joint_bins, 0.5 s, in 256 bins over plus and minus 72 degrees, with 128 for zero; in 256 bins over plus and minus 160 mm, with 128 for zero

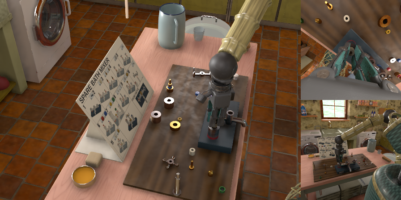R joints 142 15 45 110 -43 -58 46, 641 17 988, 0 0 -100, 24 -97 0, 16. Torso joints 517. Base. Camera 796 1008 1925, 6 -75 -65, -100 -7 0

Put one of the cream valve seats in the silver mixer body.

127 127 127 129 127 130 128 0 128 128 128 128
